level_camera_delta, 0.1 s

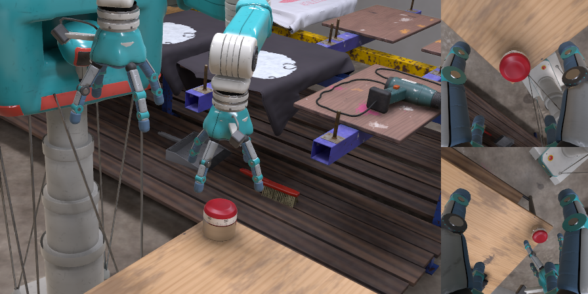R -131 373 849, 0 100 0, 78 0 62, 126, tips 0 -73 123, 72 0 123, 0 72 123, -72 0 123. L 43 519 930, 0 100 0, -60 0 -80, 126, tips 0 73 123, 73 0 123, 0 -73 123, -73 0 123. Camera 654, 3 45 89, 100 -7 0

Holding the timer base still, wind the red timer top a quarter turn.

R500500500500500500500 L500500500
